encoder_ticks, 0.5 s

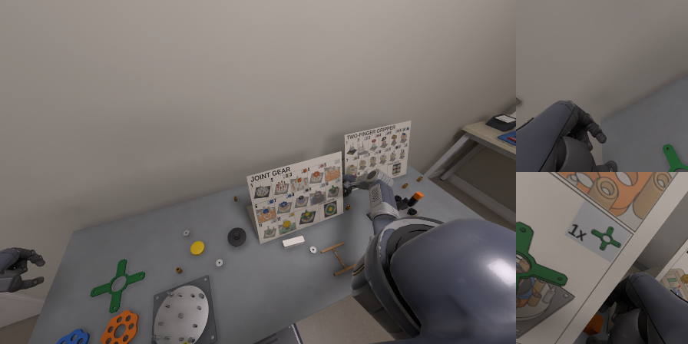R joints 71 44 -39 44 51 -53 -44, 469 -613 28, 0 0 -100, 98 -18 0, 20, tips 15 22 124, 15 71 125, 6 43 74, -10 40 66, -21 39 59. L joints 82 27 -37 116 38 -91 -14, 405 439 252, 17 3 -99, -97 -17 -17, 14, tips 15 -26 124, 15 -68 125, 7 -43 74, -10 -40 66, -22 -39 59. Torso joints 663. Base. Head -20 46. Camera 108 -28 726, 65 -24 -72, -34 -94 0
2853,2553,1606,2553,2627,1444,1551,20,15,22,124,15,71,125,6,43,74,-10,40,66,-21,39,59,2984,2357,1627,3369,2485,1012,1883,14,15,-26,124,15,-68,125,7,-43,74,-10,-40,66,-22,-39,59,663,0,0,2048,1820,2569

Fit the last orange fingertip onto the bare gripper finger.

2851,2550,1609,2543,2632,1454,1539,14,15,26,124,15,68,125,6,44,74,-10,40,66,-21,39,60,2984,2357,1627,3369,2485,1012,1883,14,15,-26,124,15,-67,125,7,-43,74,-10,-40,66,-21,-39,59,663,0,0,2048,1820,2569
